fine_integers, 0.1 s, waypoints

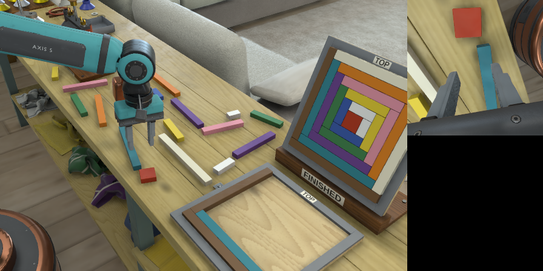R 581 -226 70, -6 0 -100, -100 7 6, 42. Base. Camera 329 -1047 719, 37 71 -60, 88 -47 -1
58097,-22578,7044,21071,-22626,-641,4248,0,0,0

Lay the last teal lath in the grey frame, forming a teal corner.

57212,-16242,5451,21133,-22643,-711,4248,-20,19,0
